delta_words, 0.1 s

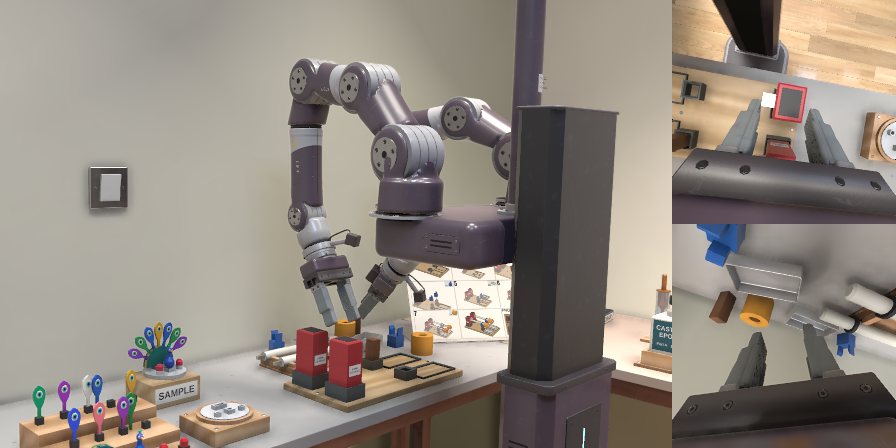R 81 399 1873, -49 76 44, -31 32 -90, 45. L 19 340 1496, 34 87 -35, -71 0 -70, 53. Base. Camera 509, 0 10 99, 100 -2 0

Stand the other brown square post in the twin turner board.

R left 7 up 2 away 39 cw 19 tipleft 2 L right 0 B500500500
